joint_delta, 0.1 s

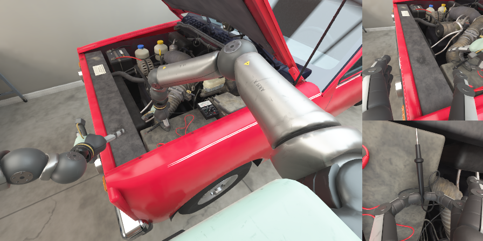R joints 96 20 -124 72 -55 10 128, 656 -160 1026, 13 3 -99, 94 30 13, 4, tips 0 -13 128, 23 92 137, 0 9 130, -23 91 139. L joints 97 44 -119 128 -24 -59 -143, 585 94 1167, 82 -23 -53, -27 -96 0, 126, tips 0 76 145, 23 -74 147, 0 -74 147, -23 -74 147. Torso joints 922. Base. Head -25 48. Camera 128 -33 1647, 60 -28 -74, -42 -91 0

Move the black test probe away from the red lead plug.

R490498500493506494498496t500502499i500499501m500496498r500505496 Lt500500500 B500500500
